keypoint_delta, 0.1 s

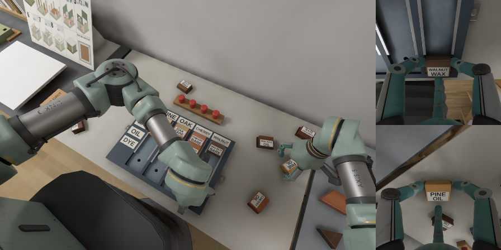R 334 633 180, 0 100 0, -100 0 1, 67, tips 0 -42 146, 36 20 146, -36 21 146. L -1 615 82, 2 100 -4, 100 -2 2, 46, tips 0 34 147, 30 -18 146, -20 -11 145. Base. Camera 655, -2 88 47, 100 2 0

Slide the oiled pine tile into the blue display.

R499499500506501501497501501t500500500i500500500m500500501 L502503500479501502509498503t500486496i487513494m503501499 B500500500
